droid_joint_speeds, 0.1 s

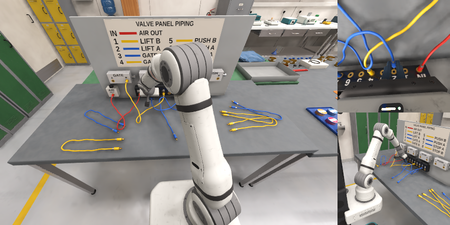R joints -25 28 102 -34 25 54, 658 224 72, 53 -1 -85, 2 100 0, 12. Torso joints 405. Base. Head -3 46. Camera 4 145 597, 70 -4 -72, -6 -100 0

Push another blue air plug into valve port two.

[0.06, 0.07, -0.16, 0.14, 0.05, -0.19, 1.00, 0.000, 0.000, 0.000, 0.00, 0.00, 0.00]
